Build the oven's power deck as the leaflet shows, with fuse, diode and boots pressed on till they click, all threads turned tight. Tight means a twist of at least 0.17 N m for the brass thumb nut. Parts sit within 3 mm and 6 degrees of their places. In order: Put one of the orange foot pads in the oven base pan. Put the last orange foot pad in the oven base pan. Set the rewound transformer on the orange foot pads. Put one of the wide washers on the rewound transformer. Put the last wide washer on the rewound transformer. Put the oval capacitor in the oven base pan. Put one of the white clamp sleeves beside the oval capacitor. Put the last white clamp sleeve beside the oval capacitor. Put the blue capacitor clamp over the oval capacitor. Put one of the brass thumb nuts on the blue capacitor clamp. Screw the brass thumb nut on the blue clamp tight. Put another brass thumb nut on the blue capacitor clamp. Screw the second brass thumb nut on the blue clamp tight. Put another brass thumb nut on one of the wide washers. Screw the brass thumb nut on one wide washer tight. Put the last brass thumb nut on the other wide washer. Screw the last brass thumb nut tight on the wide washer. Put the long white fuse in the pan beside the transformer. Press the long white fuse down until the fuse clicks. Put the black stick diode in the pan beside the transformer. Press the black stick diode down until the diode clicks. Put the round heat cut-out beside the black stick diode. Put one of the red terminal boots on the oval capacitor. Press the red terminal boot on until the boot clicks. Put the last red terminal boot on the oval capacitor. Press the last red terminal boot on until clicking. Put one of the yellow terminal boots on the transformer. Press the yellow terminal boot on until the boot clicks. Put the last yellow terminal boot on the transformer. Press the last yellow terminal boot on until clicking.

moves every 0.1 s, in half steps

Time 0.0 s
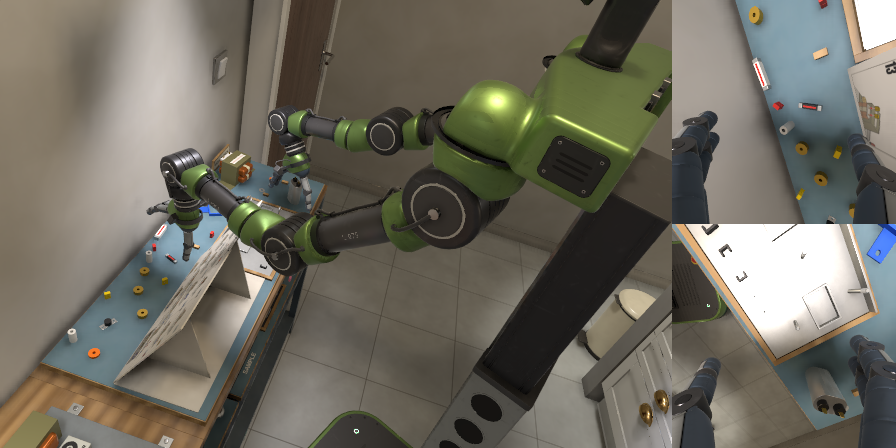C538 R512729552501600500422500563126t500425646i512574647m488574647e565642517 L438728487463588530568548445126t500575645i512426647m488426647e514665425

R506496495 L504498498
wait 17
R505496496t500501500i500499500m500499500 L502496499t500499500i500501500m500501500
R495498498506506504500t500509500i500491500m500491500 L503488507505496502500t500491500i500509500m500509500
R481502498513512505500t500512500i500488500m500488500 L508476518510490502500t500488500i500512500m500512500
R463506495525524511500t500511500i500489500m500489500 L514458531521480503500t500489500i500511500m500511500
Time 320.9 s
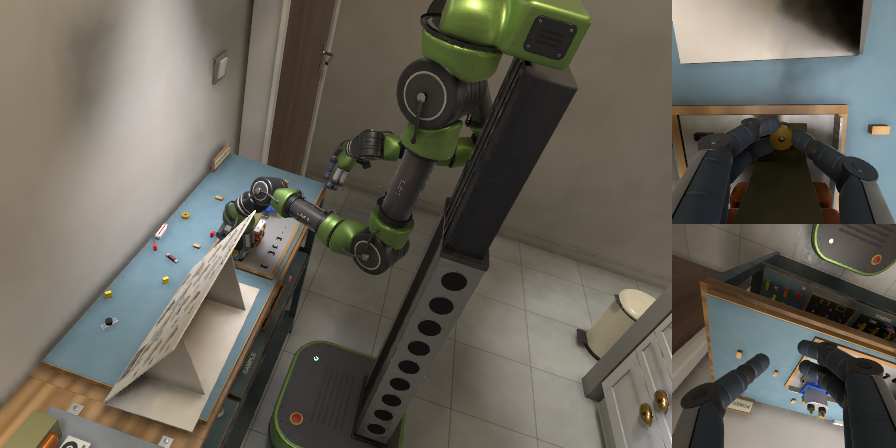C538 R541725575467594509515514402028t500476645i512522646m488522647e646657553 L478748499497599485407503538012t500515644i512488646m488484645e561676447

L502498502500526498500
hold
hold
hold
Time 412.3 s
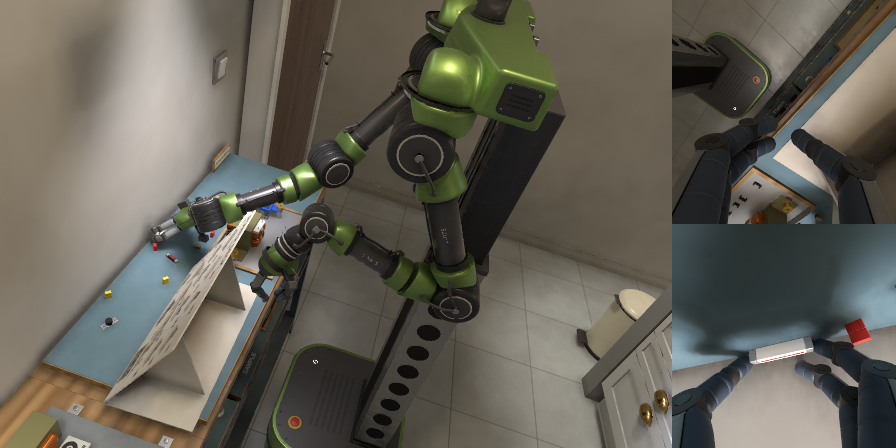C538 R424751515426567513473489404050t500460645i512537647m488517647e533678524 L508726444500600501407500464014t500516645i512485646m488485647e607687432

Rm500495500
Rm500495500
Rm500495500
Rm500495500
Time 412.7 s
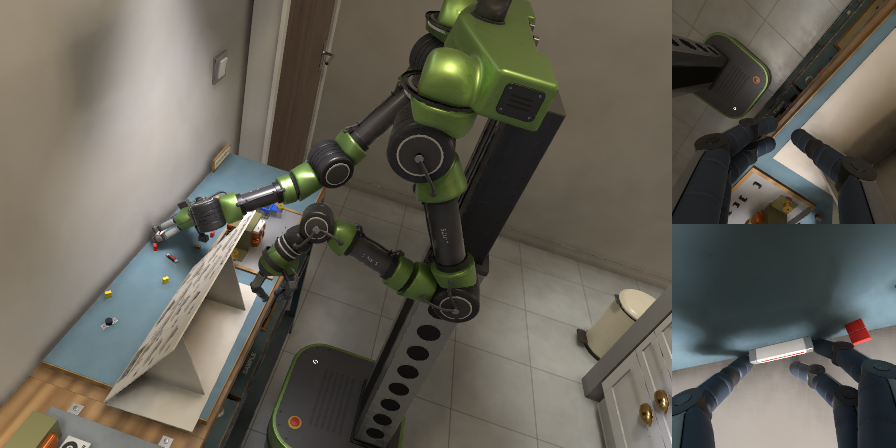C538 R424751515426567513473489404047t500460645i512537647m488512647e533678524 L508726444500600501407500464014t500516645i512485646m488485647e607687432

Rm500495500
Rm500495500
Rm500499500
Rt500506499i500495499m500497498
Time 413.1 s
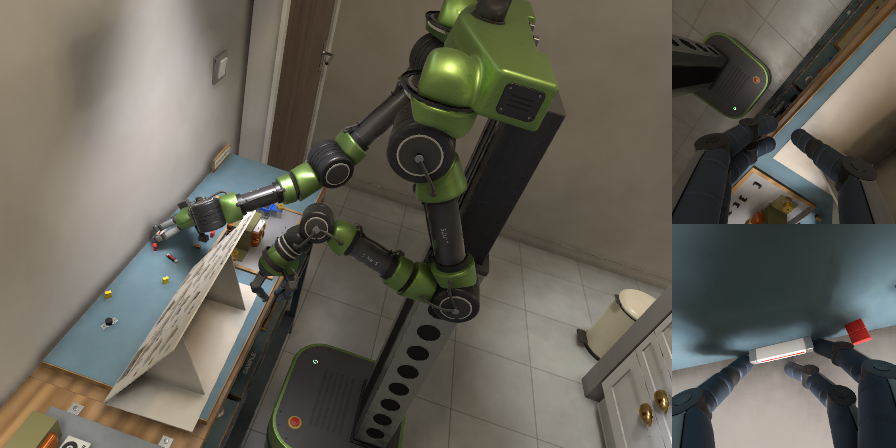C538 R424751515426567513473489404045t500460645i512537647m488507647e533678524 L508726444500600501407500464014t500516645i512485646m488485647e607687432

Rt500512499i500491499m500494497
Rt500515498i500489498m500492496
Rt500513498m500494497
Rt500513498i500486498m500495498
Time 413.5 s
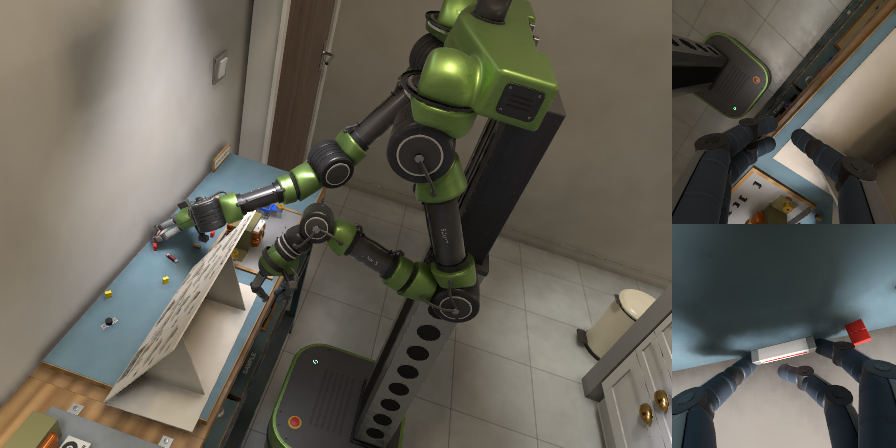C538 R424751515427567513473489404037t500464645i512537646m488500643e533678524 L508726444500600501407500464014t500516645i512485646m488485647e607687432

Rt500511498i500484498
hold
hold
R504496502500496500500
R506494504500490498500
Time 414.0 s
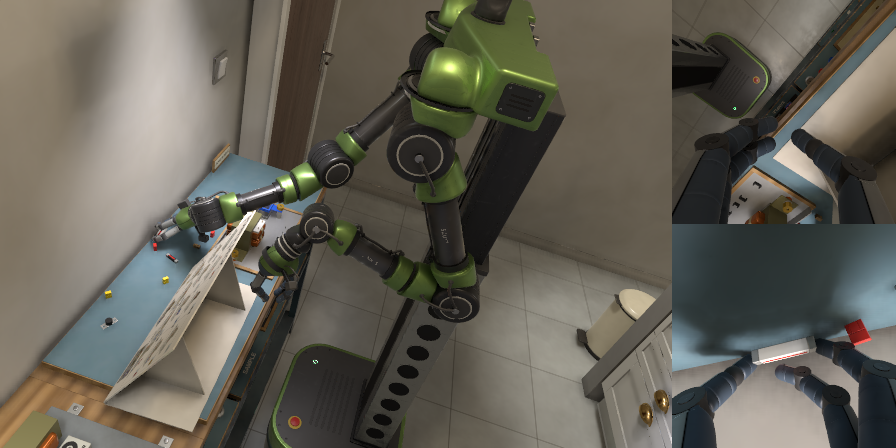C538 R424751515427567512474488404036t500464645i512537647m488497642e533678524 L508726444500600501407500464014t500516645i512485646m488485647e607687432

R512492506500476496500
R518494510500462494500
R532494514500444494500
R542492518500430496500
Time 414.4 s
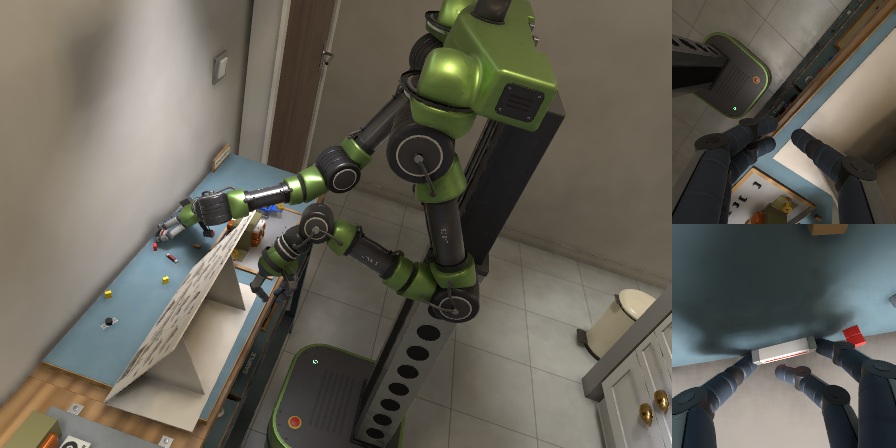C538 R426750516428569500489489401036t500465645i512538647m488497642e541685530 L508726444500600501407500464014t500516645i512485646m488485647e607687432

R546488520500426502500
R542488518498432506500
R534492514498448508500
R522498510498466508500
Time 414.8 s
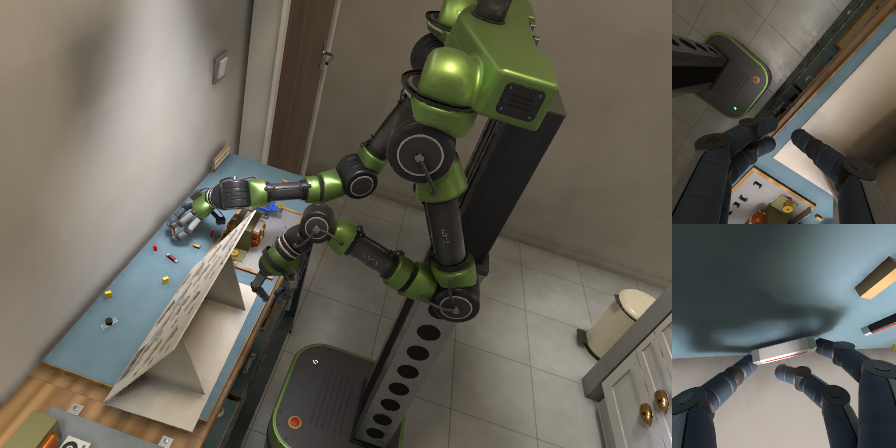C538 R433749518432569474525488404035t500465645i512538647m488497642e556694539 L508725444500600501407500464014t500516645i512485646m488485647e607687432

R514504506500480506500
R508508502
R504508500
R502508500t500508499i500487498
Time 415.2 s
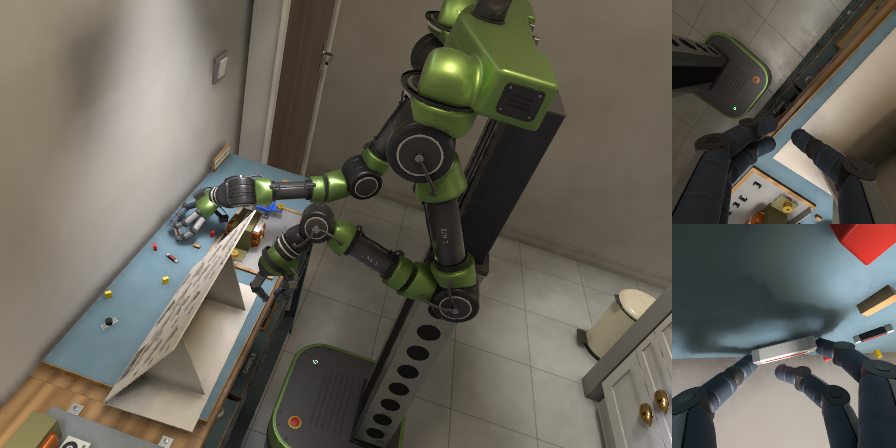C538 R434750518433567468533489406035t500465645i512538647m488497642e559695541 L508726444500600501407500464014t500516645i512485646m488485647e607687432

Rt500503500i500496500
Rt500499500i500501500m500501500
Rt500498500i500502500m500502500
Rt500497500i500503500m500504500
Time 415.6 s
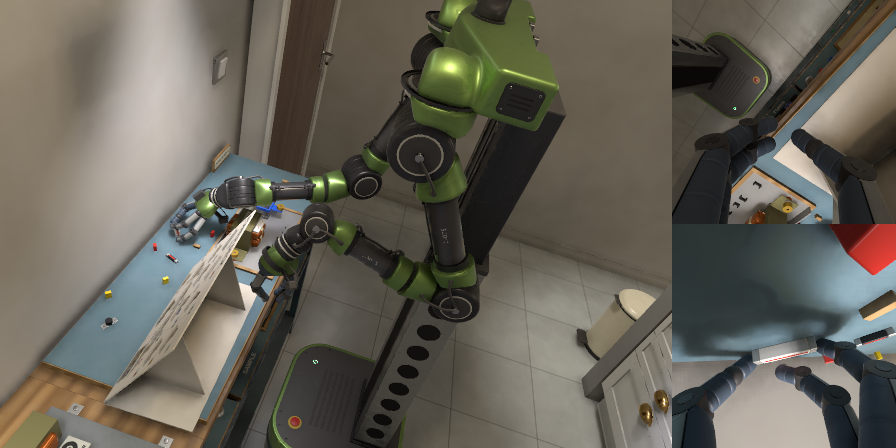C538 R434751518433567468534489406038t500463645i512540647m488498642e559695541 L508726444500600501407500464014t500516645i512485646m488485647e607687432

Rt500496500i500504500m500505501
Rt500486500i500511500m500524503
Rt500484500i500509500m500533504
Rt500484500i500504499m500535503
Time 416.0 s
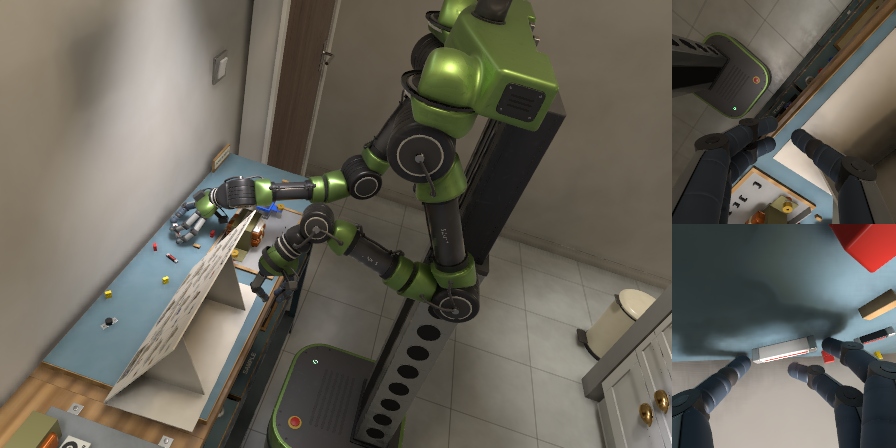C538 R434751518433567468534489406061t500454645i512548647m488517645e559695541 L508726444500600501407500464014t500516645i512485646m488485647e607687432

Rt500488500i500498499m500525501
Ri500495500
Ri500494500
Rm500503500
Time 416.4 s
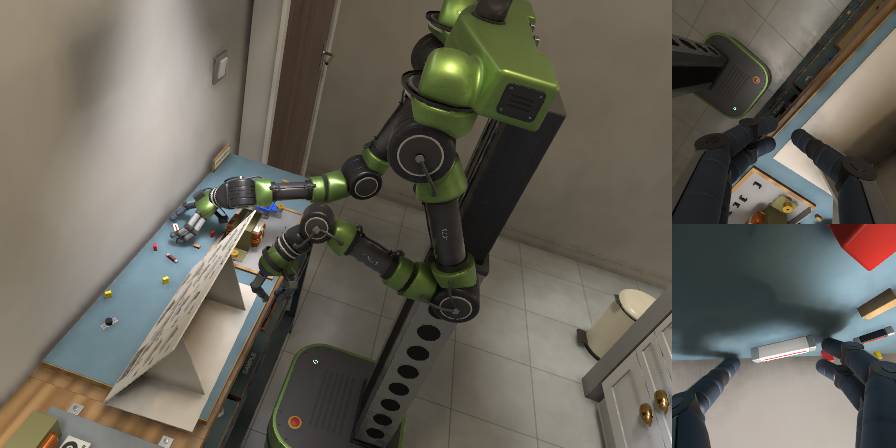C538 R434750518433567468534489406079t500446645i512545647m488541646e559695541 L508726444500600501407500464014t500516645i512485646m488485647e607687432

Rt500498500
Rt500499500
hold
Rt500501500
hold
Rt500502500
R504500502
R504494502t500503500
R504482502
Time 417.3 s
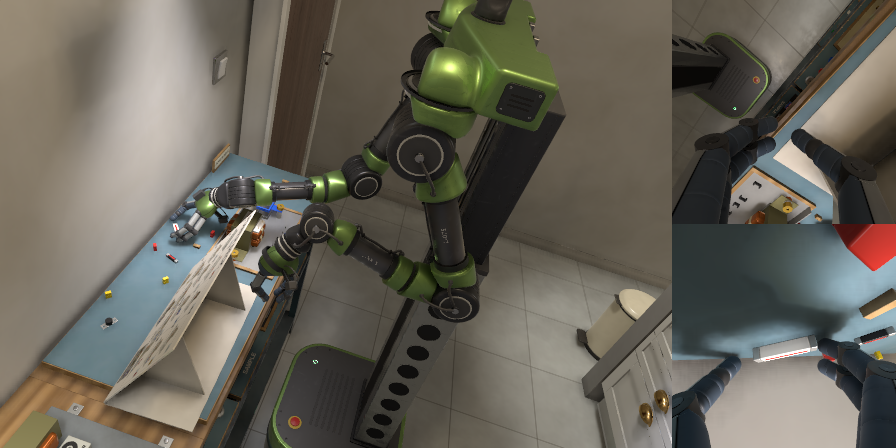C538 R434750518433567468534489406077t500447645i512542646m488542646e559695541 L508726444500600501407500464014t500516645i512485646m488485647e607687432

R504466500498502500500t500503500
R502448500492508498500t500508500i500491500m500492500
R502434500482520496500t500513500i500488500m500488500
R502430498464536490500t500513500i500488500m500488500
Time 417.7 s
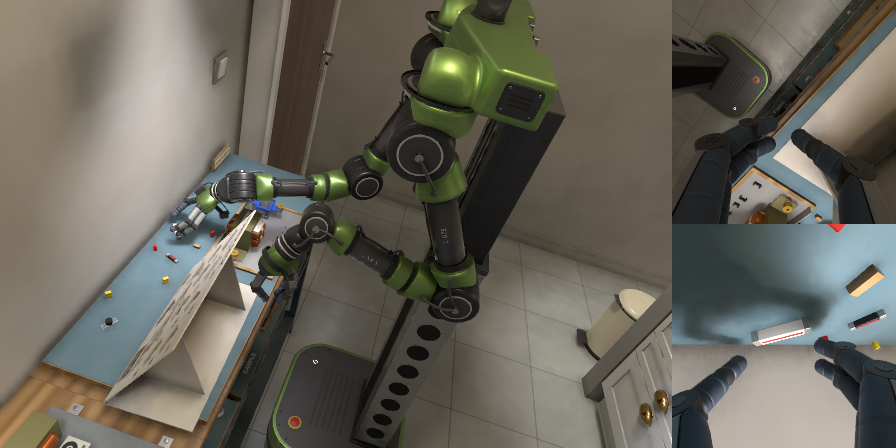C538 R434746518433567468532487406068t500453645i512538646m488539646e560695541 L508726444500600501407500464014t500516645i512485646m488485647e607687432

R502434498446554482500t500512500i500488500m500488500
R502448498432568474500t500512500i500488500m500488500
R504462498426578470500t500512500i500488500m500488500
R504476498422580466500t500512500i500495500m500495500
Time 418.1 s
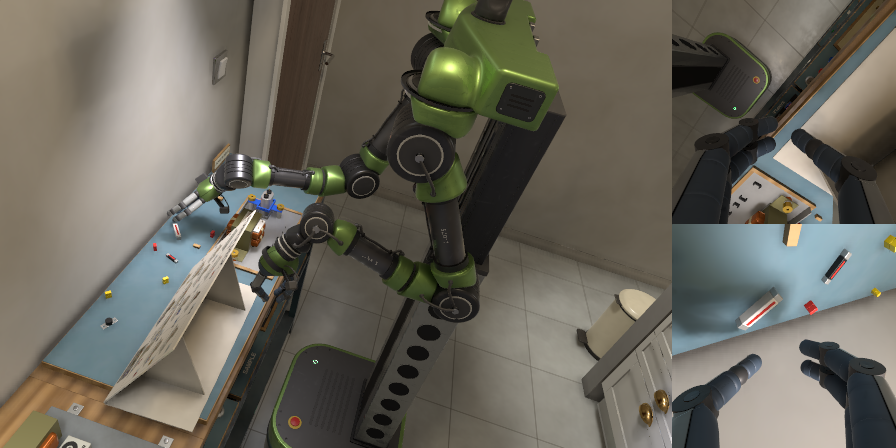C538 R434736518429564470497455411035t500470645i512522647m488522646e556694541 L508726444500600501407500464014t500516645i512485646m488485647e607687432

R504486496422580464500t500511500i500495500m500495500
R504492496422580464500t500502499i500497499
R504496498422582462500t500502500i500498500
R504500498424582462500t500503500i500498500
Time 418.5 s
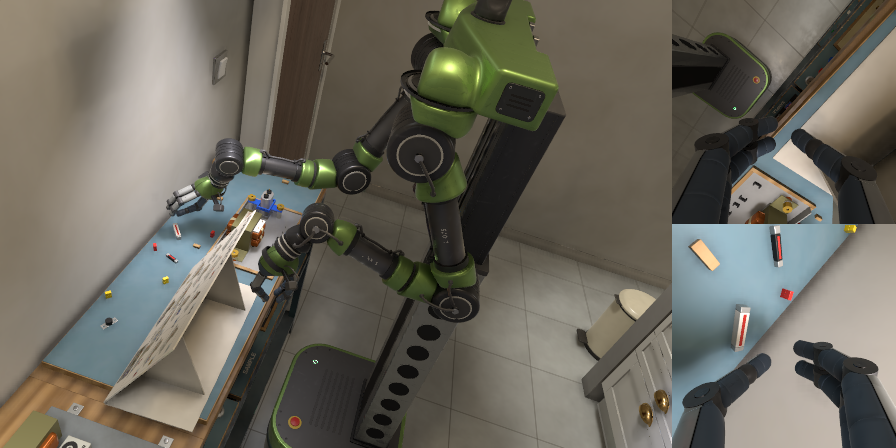C538 R434734517429566474454429447023t500478645i512518646m488518646e550691541 L508726444500600501407500464014t500516645i512485646m488485647e607687432

R502502498424584462500t500508498i500495498m500495498
R502504498426584462500t500500501i500499500m500499500
R502506498428584460500t500503499i500497499m500496499
R504508498430586460500t500498501i500502501m500502501
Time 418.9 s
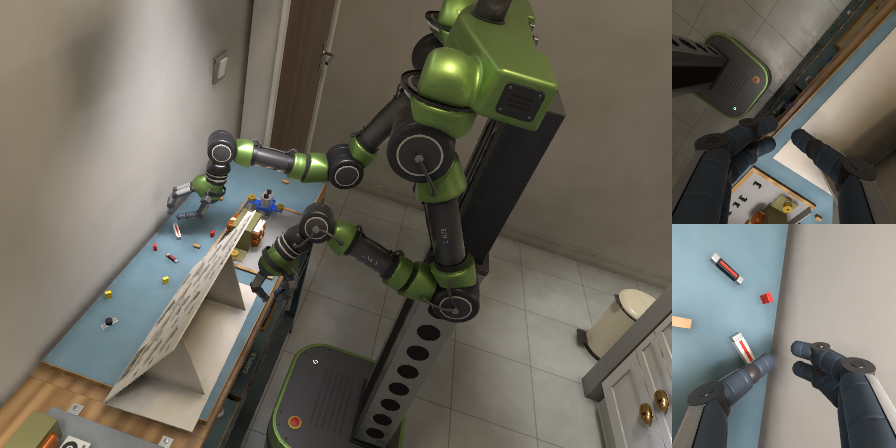C538 R434735517432570478428431503016t500482645i512515646m488515646e545689543 L508726444500600501407500464014t500516645i512485646m488485647e607687432

R504510498432588460500i500502501
R502510498434590460500t500499501
R502510496436592460500
R502512498438594458500
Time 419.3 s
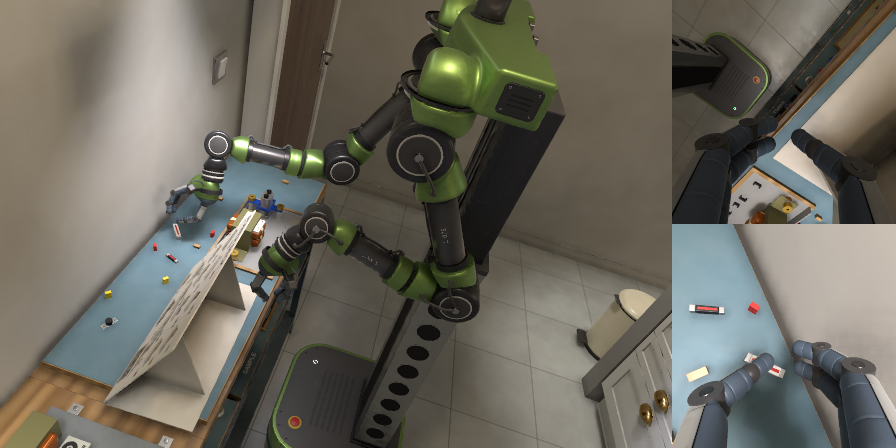C538 R434737517439577483430457558018t500481645i512517647m488517646e542688545 L508726444500600501407500464014t500516645i512485646m488485647e607687432

R504512496442596458500
R504512498446598458500
R504512496450600460500
R502512496456602460500
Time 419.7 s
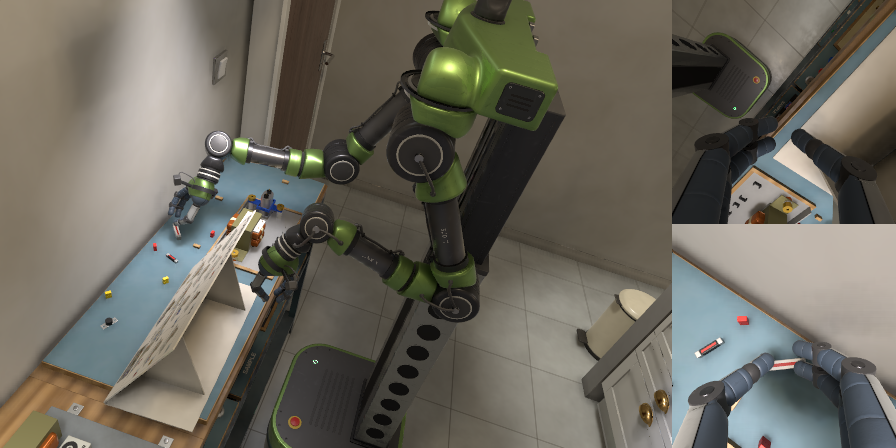C538 R435739516448585488459488591018t500481646i512517647m488517646e543688546 L508726444500600501407500464014t500516645i512485646m488485647e607687432

R502514496460604460500
R502512496464604460500
R502514496470606460500
R502512494476604462500
